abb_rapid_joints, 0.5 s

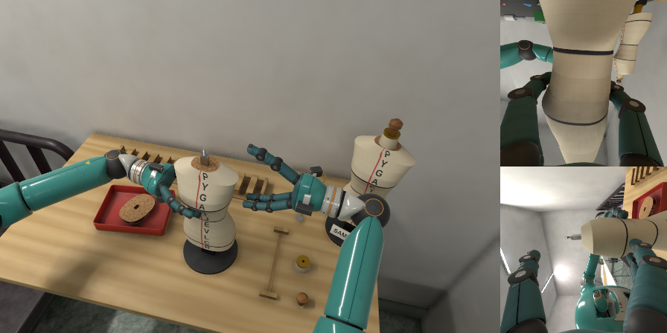R joints 66 48 -6 57 133 -90 113, 579 -218 332, 3 100 0, 1 0 -100, 126, tips 0 -76 146, 12 74 146, -12 74 146. L joints 80 31 -54 59 -23 53 2, 581 -104 239, -5 -100 0, 100 -5 1, 88, tips 0 42 153, 12 -51 151, -12 -74 146. Torso joints 467. Base. Camera 116 -339 834, 69 19 -70, 31 -95 5
T_ROB_R: MoveAbsJ [65.8,48.4,-6.3,56.9,133.4,-90.4,113.0], vmax, fine, tool0;
T_ROB_R: g_MoveTo 126.1;
T_ROB_R: Set_thumb [0.0,-75.6,145.6];
T_ROB_R: Set_index [11.5,74.2,146.4];
T_ROB_R: Set_middle [-11.5,74.2,146.4];
T_ROB_L: MoveAbsJ [79.6,30.9,-53.8,59.5,-23.0,52.7,2.0], vmax, fine, tool0;
T_ROB_L: g_MoveTo 87.9;
T_ROB_L: Set_thumb [0.0,42.1,153.3];
T_ROB_L: Set_index [11.5,-51.5,150.9];
T_ROB_L: Set_middle [-11.5,-74.2,146.4];
Set_torso [466.7];
Set_base [0.0,0.0,0.0];

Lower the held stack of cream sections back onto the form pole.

T_ROB_R: MoveAbsJ [63.9,50.1,-4.0,60.9,125.3,-94.9,85.8], vmax, fine, tool0;
T_ROB_R: g_MoveTo 96.5;
T_ROB_R: Set_thumb [0.0,-57.9,146.1];
T_ROB_R: Set_index [11.5,53.4,146.9];
T_ROB_R: Set_middle [-11.5,53.4,146.9];
T_ROB_L: MoveAbsJ [79.1,31.9,-53.7,60.4,-23.0,52.9,2.2], vmax, fine, tool0;
T_ROB_L: g_MoveTo 93.0;
T_ROB_L: Set_thumb [0.0,46.4,153.8];
T_ROB_L: Set_index [11.5,-55.6,151.7];
T_ROB_L: Set_middle [-11.5,-74.1,146.4];
Set_base [0.1,0.1,0.0];
